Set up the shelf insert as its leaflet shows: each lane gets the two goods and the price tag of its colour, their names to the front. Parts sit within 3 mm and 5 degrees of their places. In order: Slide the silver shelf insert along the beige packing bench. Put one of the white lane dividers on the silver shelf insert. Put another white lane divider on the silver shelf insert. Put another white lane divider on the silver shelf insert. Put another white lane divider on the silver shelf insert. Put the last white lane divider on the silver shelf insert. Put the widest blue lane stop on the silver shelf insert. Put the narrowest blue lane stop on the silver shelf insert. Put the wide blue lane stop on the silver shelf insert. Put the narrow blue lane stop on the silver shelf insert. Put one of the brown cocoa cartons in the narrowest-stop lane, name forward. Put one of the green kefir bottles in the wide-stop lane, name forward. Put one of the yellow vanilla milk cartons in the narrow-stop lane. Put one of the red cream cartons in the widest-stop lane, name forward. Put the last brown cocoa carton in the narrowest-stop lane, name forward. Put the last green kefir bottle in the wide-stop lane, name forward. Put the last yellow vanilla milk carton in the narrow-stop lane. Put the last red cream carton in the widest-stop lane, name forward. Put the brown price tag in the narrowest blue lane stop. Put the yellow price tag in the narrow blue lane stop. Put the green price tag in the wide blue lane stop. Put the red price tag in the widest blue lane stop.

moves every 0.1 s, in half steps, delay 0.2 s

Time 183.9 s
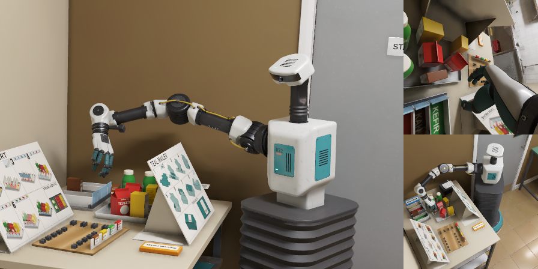C508 R411614758471595492561512422051t515514624i524580625m506580625r490540566l479539560e483555793

R551490453508466490500
R551490453508464490500
R551488453508464490500
R551488453507464488500
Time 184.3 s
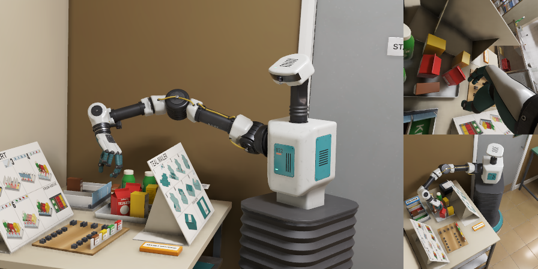C508 R421613748481598492580511441051t515514624i524580625m506580625r490540566l479539560e481550786

R549488454507466488500
R549488454508466490500
R551488453508464490500
R549488454508464490500
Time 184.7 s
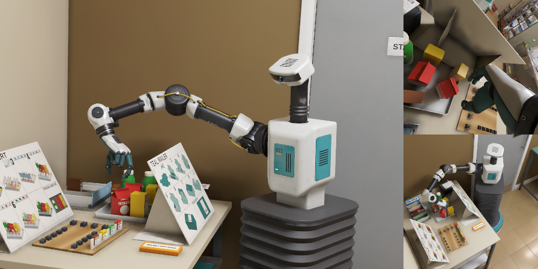C508 R431611739490599494593507465051t515514624i524580625m506580625r490540566l479539560e481545778

R545490459508468490500
R540492465506474491500
R528492477504482495500
R514494489
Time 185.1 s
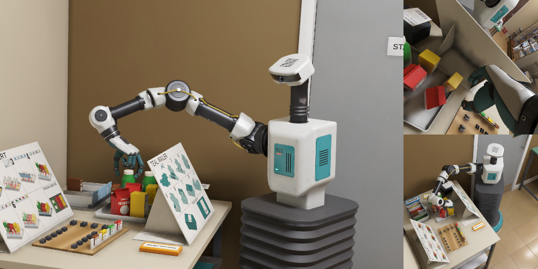C508 R441609729498600499599502490051t515514624i524580625m506580625r490540566l479539560e481540767

hold
hold
hold
hold
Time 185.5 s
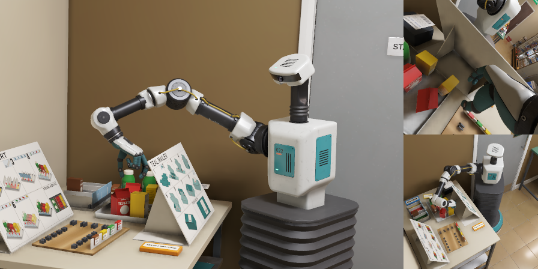C508 R444609726500600501600500498051t515514624i524580625m506580625r490540566l479539560e481539763

R503496501
R500496500
hold
hold
hold
